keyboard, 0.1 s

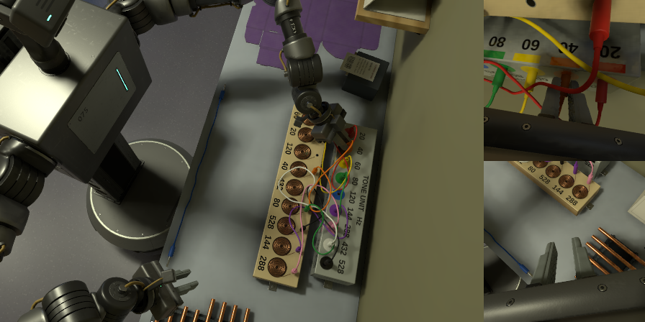R -121 920 63, 57 78 26, 59 -16 -79, 23. L 312 1041 459, 65 66 -37, 50 0 87, 12. Base. Camera 1138, 0 93 36, 100 0 0

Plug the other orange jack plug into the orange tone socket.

L> f1 z10
